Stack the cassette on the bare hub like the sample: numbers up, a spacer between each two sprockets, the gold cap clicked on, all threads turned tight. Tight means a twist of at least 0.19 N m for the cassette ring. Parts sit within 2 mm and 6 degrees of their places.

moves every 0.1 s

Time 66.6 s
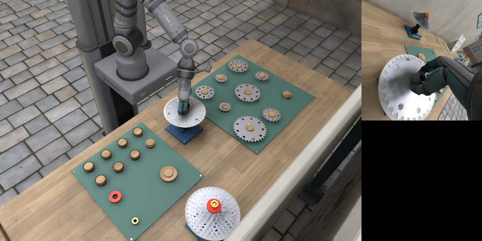C550 R507693426500600500476500403032t513517604i517561606m503562605e458604492

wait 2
Rt499498501i500504500m500504500
Rt499497501i500505500
Rt499497500i500505499
hold
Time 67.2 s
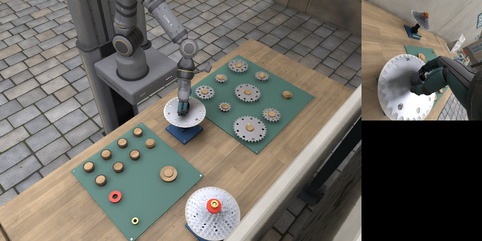C550 R506693426500600500476500403038t512514605i518565605m503565605e458604492

Rt500499499i500501500
hold
R500498499
R500496499
R500494500
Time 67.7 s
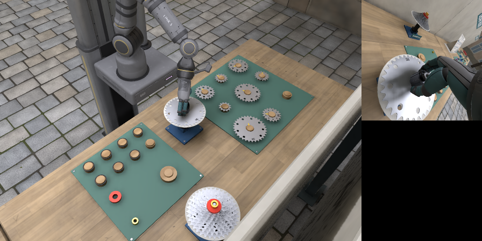C550 R506693426500600500476500403040t512513604i518566605m503565605e457604492

hold
hold
hold
hold
R500500499
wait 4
R500497499t501495500i500505500m500505500
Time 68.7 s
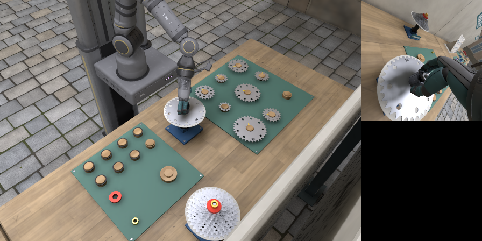C550 R507692426500600500476500403040t512513604i518566605m503565605e457604493

R500493499500499500500t501493500i500506500m500507500
R500492499500497499500
R500493500500495497500
R499495500499492495500t500499500
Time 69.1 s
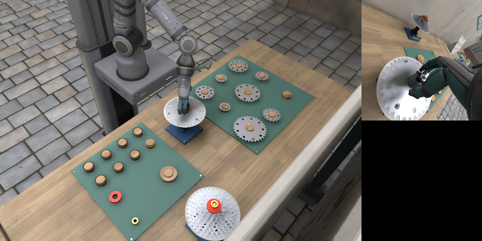C550 R507690426500600500478500402051t513507604i518571605m503572605e455604493

R499496499499489493500
R498496499499485491500
R498496499499482490500
R498496499500480489500
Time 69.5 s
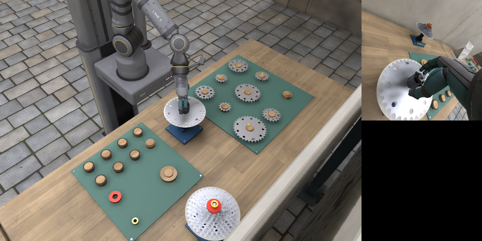C550 R506689426508600500491500400053t513507604i518572605m503572605e448604496

R498495498500480488500
R498495498501480488500
R497495497501480488500
R498495497502480488500
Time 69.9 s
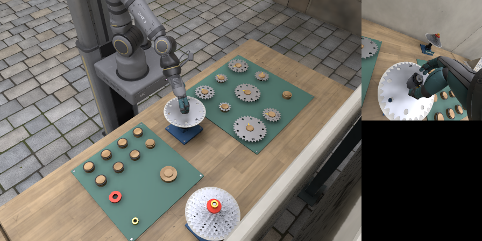C550 R506687425523597504517500401053t513507604i518572605m503572605e440604498

R498495496502480488500
R498495496503479488500
R497496495504479489500
R497497495505479489500
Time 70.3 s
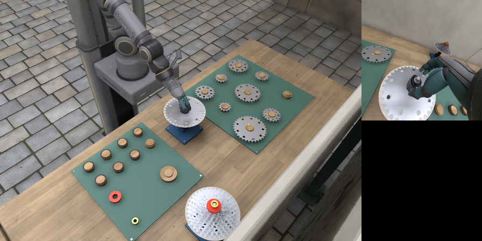C550 R506684425534593513539499408053t513507604i518572605m503572605e428608491

R497499495506479490500
R497500496507479490500
R497500496507479490500
R498500495508480491500
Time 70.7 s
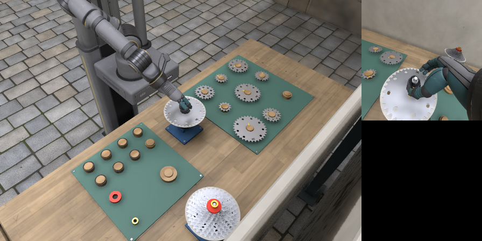C550 R505684424540587528559499419053t513507604i518572605m503572605e411620477

R498501494508480491500
R499503495507482493500
R499504496506484494500e488539471
R499504498505488496500
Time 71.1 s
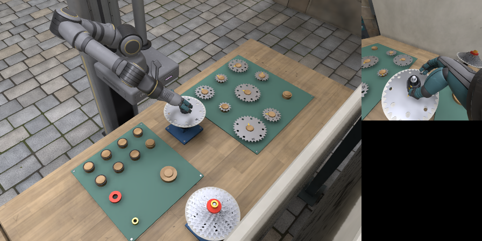C550 R505684423540581542573499432053t513507604i518572605m503572605e404634466

R500504499504492497500
hold
R501501499501498499500
hold
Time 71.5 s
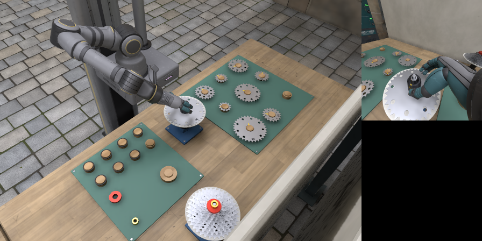C550 R504685423539578549579499439053t513507604i518572605m503572605e403639462

hold
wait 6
R501503502
R502505503
R503508505
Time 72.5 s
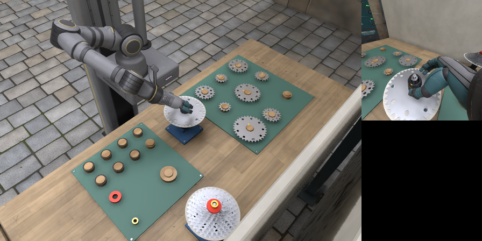C550 R505686423539578549580499439053t513507604i518572605m503572605e403640462

R504508505501500501500
hold
R502503502
hold
